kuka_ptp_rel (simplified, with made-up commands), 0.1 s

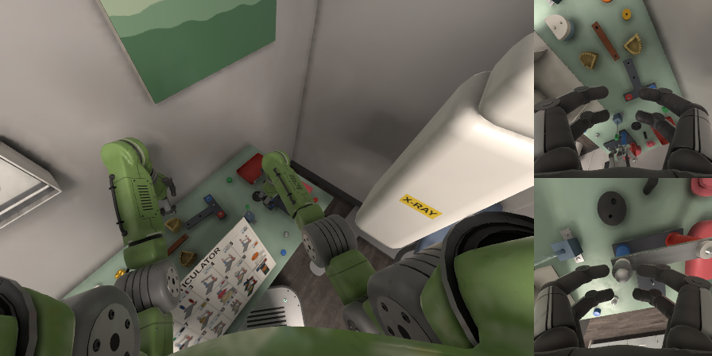R joints -14 -9 76 17 32 -101 106, 509 -86 905, 0 0 -100, 50 -86 0, 33, tips 19 -24 131, 18 25 131, -18 21 130, -18 -21 130. L joints 14 -29 91 51 120 148 -65, 451 291 1063, 1 0 -100, 99 16 0, 37, tips 18 26 130, 18 -26 131, -18 -26 130, -18 26 130. Torso joints 838. Base. Head -7 56. Camera 104 -8 1673, 56 -7 -83, -12 -99 0

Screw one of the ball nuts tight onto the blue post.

R: PTP_REL {A1 0.39, A2 0.68, A3 -1.34, A4 1.09, A5 0.33, A6 -0.59, A7 -11.82}
R: GRIP(30.7)
R: SET_middle({middle_x 0.0, middle_y 0.9, middle_z 0.8})
L: PTP_REL {A1 -0.01, A2 -0.06, A3 0.04, A4 0.04, A5 -0.01, A6 0.01, A7 0.00}
L: GRIP(36.3)
